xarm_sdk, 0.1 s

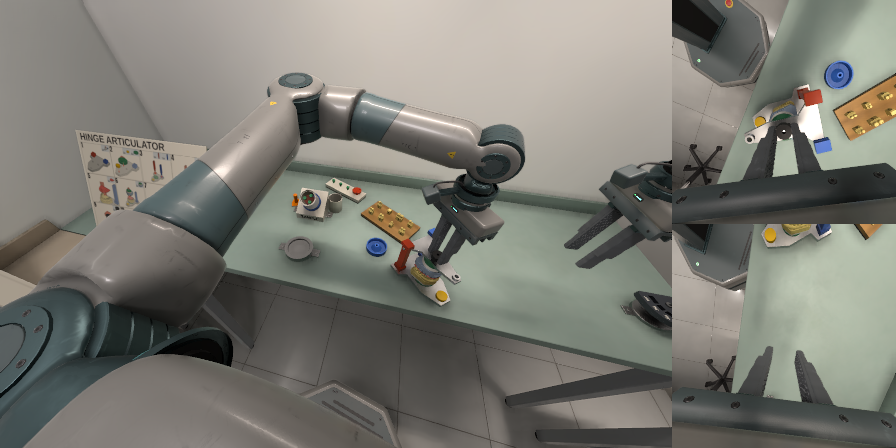R 601 -317 172, 0 1 -100, 97 26 1, 38. L 513 -54 126, 0 0 -100, 72 70 0, 26. Base. Head 25 47. Camera 127 33 564, 62 29 -73, 43 -90 0
right.set_servo_cartesian([601.4, -317.0, 171.8, 179.7, -0.4, 104.9])
right.set_gripper_position(253)
left.set_servo_cartesian([513.0, -54.1, 126.5, -179.9, 0.3, 134.3])
left.set_gripper_position(169)
base.move(0.0, 0.0, 0.0)
head.move(25.3, 46.8)

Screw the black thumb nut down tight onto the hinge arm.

right.set_servo_cartesian([601.8, -317.2, 171.2, 179.8, -0.4, 104.9])
left.set_servo_cartesian([512.4, -53.6, 119.7, -179.9, 0.2, 105.6])
left.set_gripper_position(0)
